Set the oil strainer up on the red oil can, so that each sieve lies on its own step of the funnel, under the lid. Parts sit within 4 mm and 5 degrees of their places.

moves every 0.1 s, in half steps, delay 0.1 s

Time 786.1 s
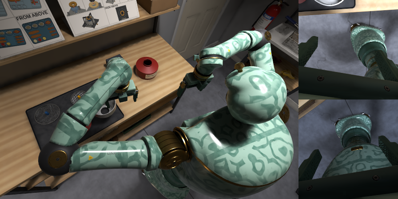C560 R565643346500600501594500534110e628592383 L486651329500600500594500534110e455606265

hold
B501501501
B504503504
L500500500 B508506508
R498500501 B513510512
B517513516
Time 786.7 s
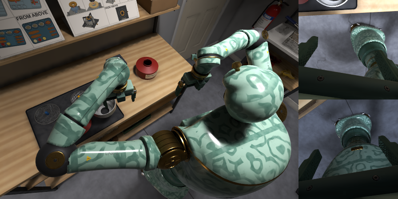C560 R562643347499600501593500536110e625592385 L483651329500600501593500536110e454606264

B520516520
B522518523
B525520525
B527522527
B528523529
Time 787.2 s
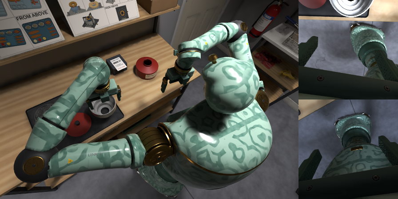C560 R544643352500600500590500543110e605592394 L467651328500600501590500543110e443606261

B529524530
B529524529
B528523528
B527522527
B526520525
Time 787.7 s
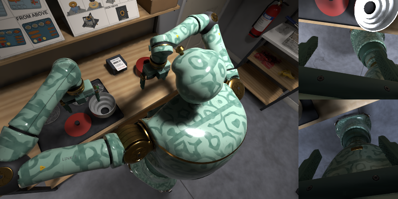C560 R519643356500600500585500553110e575592404 L445651324500600501585499552110e429606255

B523518523
B520516520
B516513516
B513510513
B509507509
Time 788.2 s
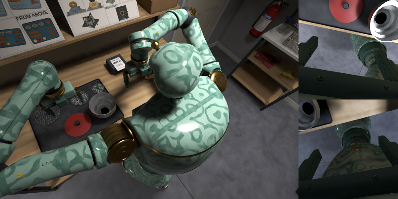C560 R502643357500600500581500559110e553592410 L430651319500600501581499559110e419606250

hold
hold
hold
hold
hold
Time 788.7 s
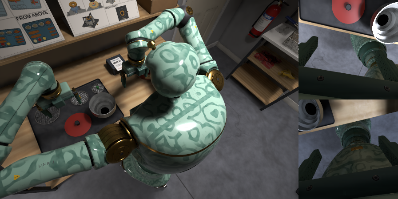C560 R500643357499600500580500560110e548592411 L429651319500600501580500560110e417606248

hold
hold
R510510511500500500494 L504508512500500500497
R520522526500500500479 L505522527500500500490e490498528
R534538548 L507538548e482500548
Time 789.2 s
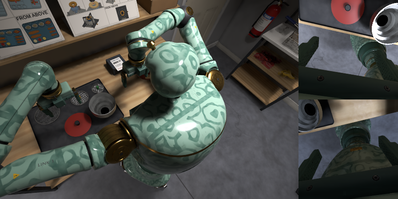C560 R501645359500600501580500560095e549592412 L428652320500600500580500560100e417606249

R547552564500500500484 L509550565500500500491e479496565
R553560572 L513558577
R555562575499500498483 L513562581503500501492
R555562575 L511564582
R554562573500500500486 L511564582502500499492
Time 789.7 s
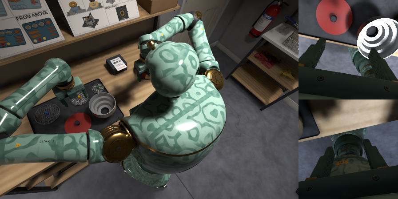C560 R513659377500600500580500560056e566602422 L431667339500600500580500560083e412604268

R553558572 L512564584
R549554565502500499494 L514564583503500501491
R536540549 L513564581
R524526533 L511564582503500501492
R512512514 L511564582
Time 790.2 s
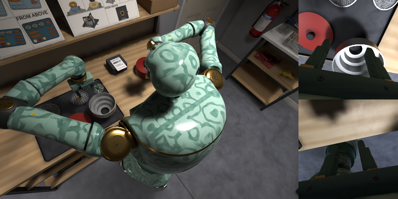C560 R525673393500600500580500560036e588611427 L434684360500600499580500560058e412607293

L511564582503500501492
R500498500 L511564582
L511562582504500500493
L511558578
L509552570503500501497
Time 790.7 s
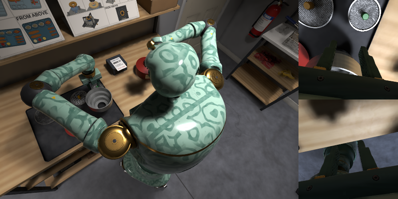C560 R526674395500600500580500560036e590612427 L436701382501600499580500560043e418618316

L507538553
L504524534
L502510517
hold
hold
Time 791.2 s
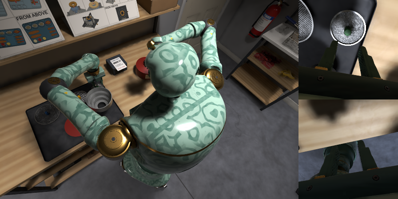C560 R525674395500600500580500560036e590612427 L438709392500600500580500560040e424627327

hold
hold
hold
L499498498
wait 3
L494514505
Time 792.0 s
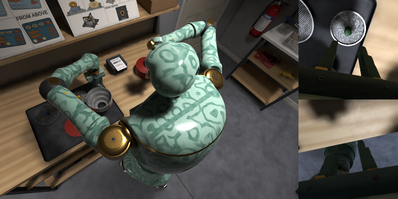C560 R525674394500600500580500560036e590612427 L438709392500600500580500560040e424626327

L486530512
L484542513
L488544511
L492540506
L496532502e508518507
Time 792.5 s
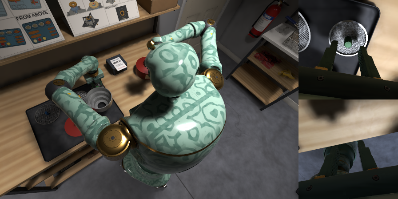C560 R525674395500600500580500560036e590612427 L435716394500600500580500560040e426633329

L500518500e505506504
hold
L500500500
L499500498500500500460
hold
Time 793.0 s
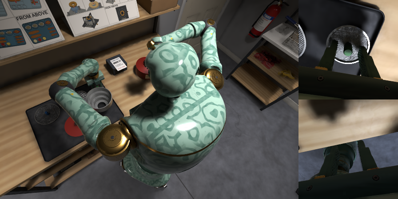C560 R526674395500600500580500560036e590612427 L434722395500600500580500560040e427635330

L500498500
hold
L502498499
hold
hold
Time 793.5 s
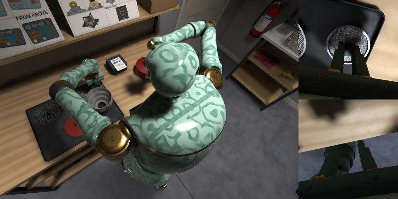C560 R525674395500600500580500560036e590612427 L434722395500600500580500560015e427635330

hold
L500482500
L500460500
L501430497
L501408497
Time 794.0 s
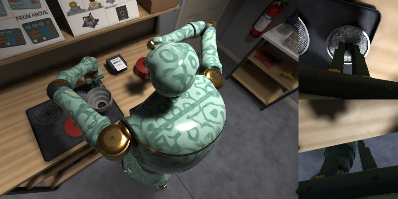C560 R525674395500600500580500560036e590612427 L434716395500600500580500560015e426633330

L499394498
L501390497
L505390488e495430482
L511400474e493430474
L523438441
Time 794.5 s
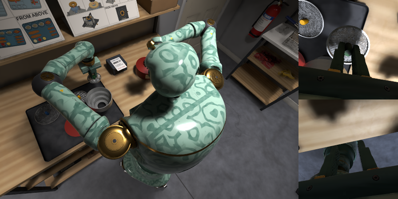C560 R525674395500600500580500560036e590612427 L435689393500600501580500560015e424617325

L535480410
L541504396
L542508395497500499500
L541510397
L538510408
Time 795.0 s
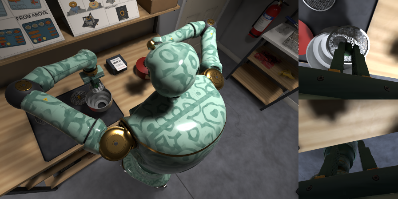C560 R525674394500600500580500560036e590612427 L444685370500600501580500560015e417607309

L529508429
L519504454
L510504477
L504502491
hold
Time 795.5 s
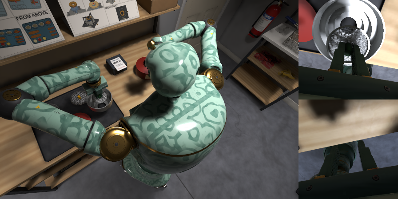C560 R525674394500600500580500560036e590612427 L450686357500600501580500559015e413606300

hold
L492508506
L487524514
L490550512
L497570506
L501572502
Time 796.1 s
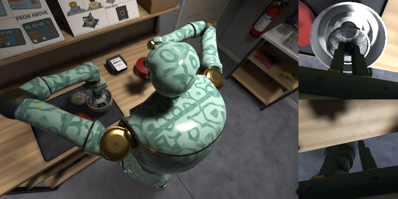C560 R525674394500600500580500560036e590612427 L448692359500600500580500560015e413610302

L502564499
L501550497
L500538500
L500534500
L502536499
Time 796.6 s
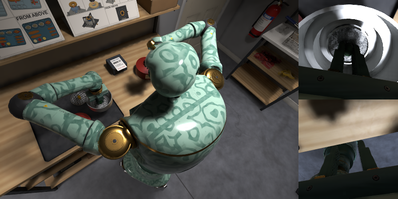C560 R525674394500600500580500560036e590612427 L448708359500600500580500560015e413620306

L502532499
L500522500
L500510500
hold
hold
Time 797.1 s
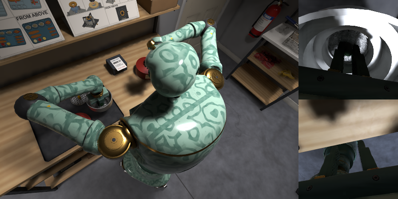C560 R525674395500600500580500560036e590612427 L448715359500600500580500560015e413624307

hold
L501500497500500500513
hold
hold
hold
L500490500
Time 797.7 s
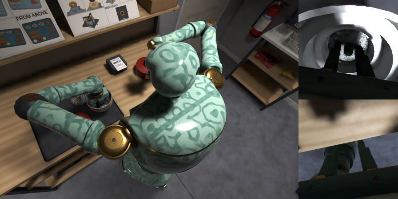C560 R525674394500600500580500560036e590612427 L448715359500600500580500560028e413624307

L500472500
L500446500
L500418500
L492402502
L479396507
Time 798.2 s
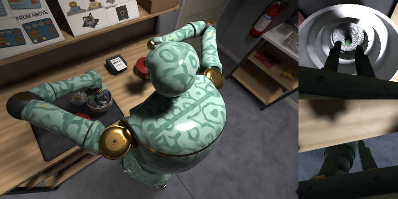C560 R525674395500600500580500560036e590612427 L448701359500600501580499560028e413618305

L453414513498506501503
L422444523498514501500
L403476530499520498506
L396498534499522498500
L401526531500522500503
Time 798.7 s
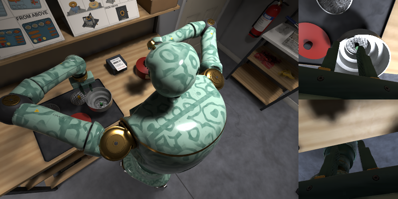C560 R525674394500600500580500560036e590612427 L430686364501600500586499551034e412610298

L413554527501522502500
L434576521501522502500
L457590513503522501500
L476584506503518501503e501546515
L488562504502512504500
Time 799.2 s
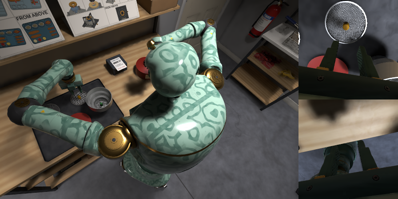C560 R525674395500600500580500560036e590612427 L412703369501600499595499532040e411623302

L495536503502506504500
hold
hold
L502500499500500500500
L500500500
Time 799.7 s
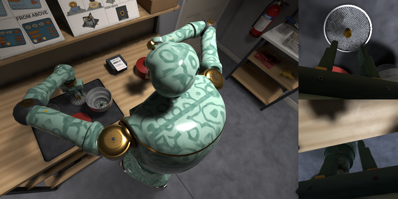C560 R525674394500600500580500560036e590612427 L411710370500600500596500528040e412628303

hold
hold
L498512505
L493528513
L491540514
